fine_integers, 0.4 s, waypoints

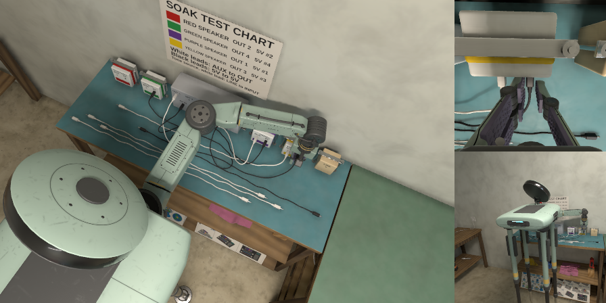R 711 -349 64, 4 0 -100, 3 -100 0, 15. Base. Camera 87 -270 1225, 41 13 -90, 44 -90 7
71054,-34865,6407,-31397,-499,-665,1525,0,0,0

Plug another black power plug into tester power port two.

70795,-34845,6907,-31402,-493,-637,1991,1,0,1
